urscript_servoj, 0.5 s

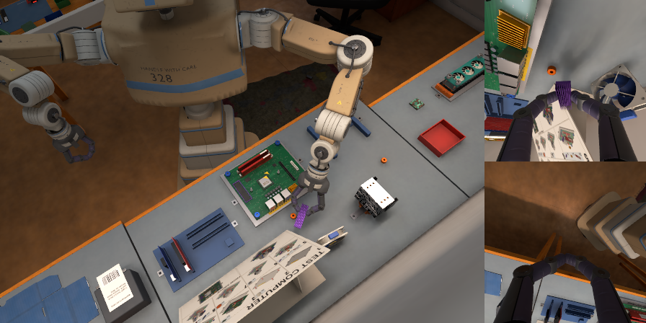R joints 140 50 -126 129 -74 25 27, 309 -330 991, 0 0 -100, -71 70 0, 0, tips 0 -6 140, 0 4 143. L joints 102 57 -116 93 -42 1 8, 519 354 882, 44 -24 -86, 48 87 0, 15, tips 0 15 145, 0 -17 146. Torso joints 471. Base. Camera 850 221 1866, -47 -5 -88, 6 99 -8
servoj([2.4516, 0.8750, -2.2023, 2.2505, -1.2980, 0.4349, 0.4751]) # right
rq_move(255) # right
set_thumb([0.000, -0.006, 0.140]) # right
set_index([0.000, 0.004, 0.143]) # right
servoj([1.7816, 0.9900, -2.0250, 1.6185, -0.7381, 0.0149, 0.1392]) # left
rq_move(224) # left
set_thumb([0.000, 0.015, 0.145]) # left
set_index([0.000, -0.017, 0.146]) # left
set_torso([0.471])
set_base([0.000, 0.000, 0.0000])

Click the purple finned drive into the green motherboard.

servoj([2.4542, 0.8745, -2.2018, 2.2487, -1.2993, 0.4376, 0.4735]) # right
set_thumb([0.000, 0.009, 0.131]) # right
set_index([0.000, -0.020, 0.125]) # right
servoj([1.8873, 0.5559, -1.9825, 2.1128, -1.2217, -0.4476, 1.5568]) # left
rq_move(254) # left
set_thumb([0.000, -0.007, 0.134]) # left
set_index([0.000, 0.017, 0.128]) # left
set_torso([0.470])
